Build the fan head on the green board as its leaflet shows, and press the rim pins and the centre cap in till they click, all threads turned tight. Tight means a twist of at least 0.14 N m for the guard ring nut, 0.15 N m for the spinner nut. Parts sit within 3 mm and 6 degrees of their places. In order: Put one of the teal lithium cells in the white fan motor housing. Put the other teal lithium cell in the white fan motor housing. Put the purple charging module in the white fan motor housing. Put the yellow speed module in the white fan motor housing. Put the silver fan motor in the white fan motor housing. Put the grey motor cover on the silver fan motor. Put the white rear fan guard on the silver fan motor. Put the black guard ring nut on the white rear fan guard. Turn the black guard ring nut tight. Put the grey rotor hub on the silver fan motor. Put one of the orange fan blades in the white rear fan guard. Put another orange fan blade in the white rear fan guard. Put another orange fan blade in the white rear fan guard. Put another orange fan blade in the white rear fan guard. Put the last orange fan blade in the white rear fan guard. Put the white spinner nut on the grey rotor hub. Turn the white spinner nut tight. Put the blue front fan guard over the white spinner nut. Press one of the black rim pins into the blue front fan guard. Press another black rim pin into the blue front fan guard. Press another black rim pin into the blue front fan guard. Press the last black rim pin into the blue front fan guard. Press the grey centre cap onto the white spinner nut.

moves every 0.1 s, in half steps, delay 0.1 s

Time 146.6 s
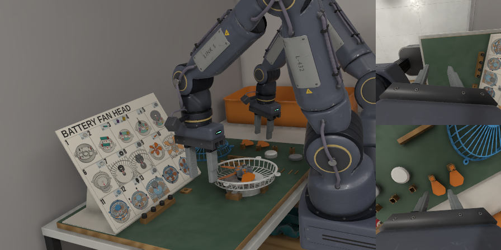C516 R552635655490599514443483580047e591519606 L498607500500600500425500566047e542504452

hold
hold
R501498497
R501496497
R499496498
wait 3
R499524503500496500500
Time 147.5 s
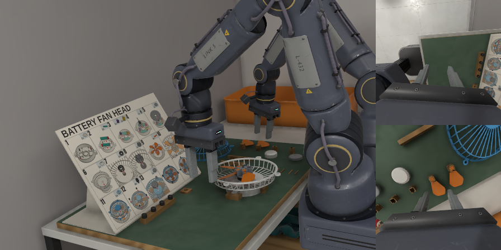C516 R552635655490599514443483580047e591519606 L498607500500600500425500566047e542504452

R495546504500492500500
R496548506500492500500
R497532503
R501516502
hold
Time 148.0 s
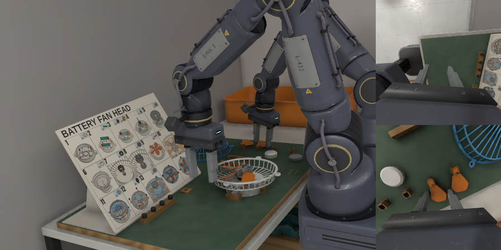C516 R551644657489599513439483577047e587525610 L498607500500600500425500566047e542504452

R502500499501500502460
R502500499501500502460
R502500499500500500460
hold
hold
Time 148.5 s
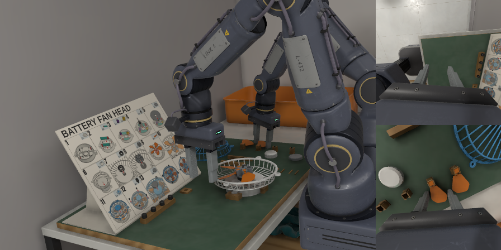C516 R551644657489599513439483577041e587525611 L498607500500600500425500566047e542504452

R501498497500500500490
R501498497500500500490
R502490499500500500490
R502482499
hold
R499494498
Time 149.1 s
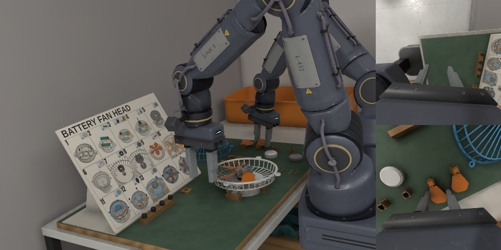C516 R551642657489599513439483577039e588524610 L498607500500600500425500566047e542504452

hold
hold
hold
hold
R502474499
R501450497e523474483
